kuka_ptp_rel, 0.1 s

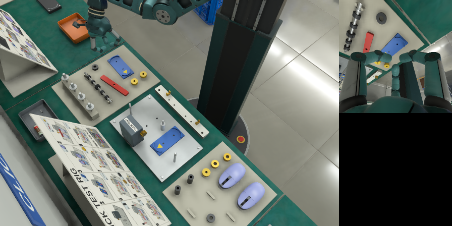R joints 80 35 61 36 -93 112, 214 -446 104, -8 17 -98, -99 9 9, 20, tips 0 -18 137, 16 9 136, -16 9 136. Torso joints 779. Base. Camera 819 212 1051, -44 -25 -86, -54 84 3

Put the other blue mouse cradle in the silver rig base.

PTP_REL {A1 0.17, A2 0.94, A3 -1.73, A4 -0.01, A5 0.58, A6 -0.18}
GRIP(20.4)
